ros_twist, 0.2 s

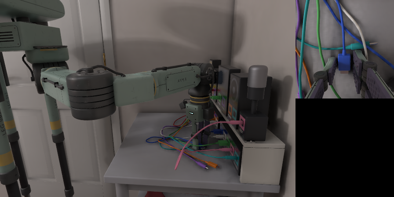R 746 2 19, 2 -2 -100, 71 71 0, 28. Base. Camera 659 -620 350, -14 96 -26, 99 13 -4

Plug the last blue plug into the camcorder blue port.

twist: {linear: {x: -0.026, y: 0.027, z: 0.000}, angular: {x: 0.00, y: 0.00, z: 0.00}}
gripper: {position: 0.028}
cmd_vel: {linear: {x: 0.000, y: 0.000}, angular: {z: 0.00}}
